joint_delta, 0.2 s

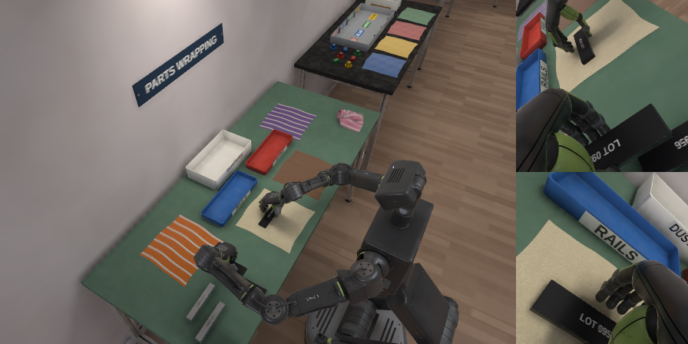R joints 65 16 -68 95 32 -90 65, 544 -12 30, 0 0 -100, 100 1 0, 49, tips 15 15 124, 21 79 126, 4 79 125, -13 79 122, -28 81 109. L joints 71 48 -55 61 105 -94 -75, 537 321 75, -1 0 -100, -4 100 0, 35, tips 14 -21 124, 21 -70 126, 4 -71 126, -12 -71 121, -28 -67 109. Torso joints 345. Base. Camera 30 890 1407, 37 -58 -73, -85 -53 -1

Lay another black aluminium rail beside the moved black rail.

R516503515513515482489499t500500500i500500500m500500500r500501500l500500500 L489515506535498527540485t502475493i500514497m500507498r501505499l500500500 B500500500
